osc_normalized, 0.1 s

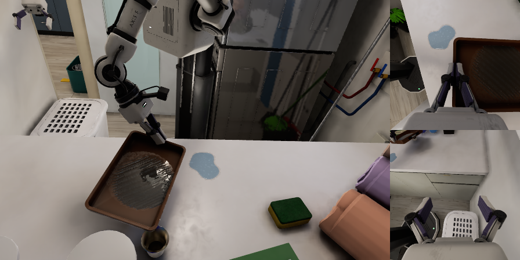R 546 -273 1182, 48 64 -60, 79 -62 -2, 96. L 523 420 1045, -30 44 -85, 89 45 -9, 3. Camera 857 804 1475, -62 -49 -62, -66 75 8

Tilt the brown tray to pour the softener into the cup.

[0.000, 0.000, 0.000, 0.000, 0.000, 0.000, -1.00, 0.000, 0.000, 0.000, 0.000, 0.000, 0.000, 1.00]
